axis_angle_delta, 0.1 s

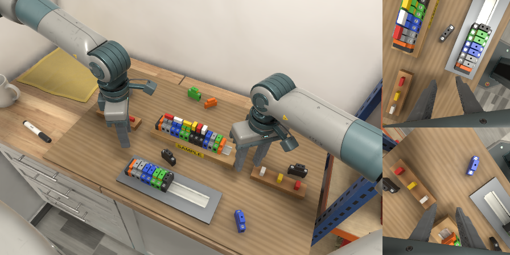R 555 -216 116, 0 0 -100, -73 68 0, 44. L 456 120 125, -1 1 -100, -82 -57 0, 44. Base. Camera 120 -258 748, 57 29 -77, 49 -87 4

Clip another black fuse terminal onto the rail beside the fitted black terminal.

right position: 4.6 -6.2 0.1; rotation: -0.01 -0.02 -1.00 19.0
left position: 2.2 -4.4 -0.9; rotation: -0.01 -0.02 1.00 18.5
base: 0.0 0.0 0.0
